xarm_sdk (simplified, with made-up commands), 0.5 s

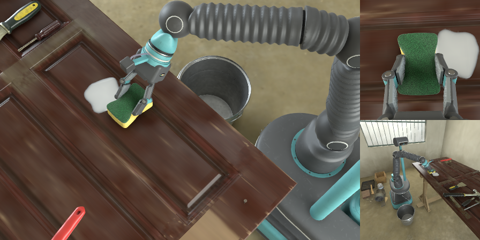R 436 437 844, 0 65 -76, 100 0 0, 48. Camera 0 769 1892, 28 -33 -90, -71 -70 4
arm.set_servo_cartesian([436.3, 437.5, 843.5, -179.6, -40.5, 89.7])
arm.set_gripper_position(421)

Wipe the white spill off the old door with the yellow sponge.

arm.set_servo_cartesian([516.5, 437.1, 841.3, -179.9, -40.4, 89.7])
arm.set_gripper_position(406)
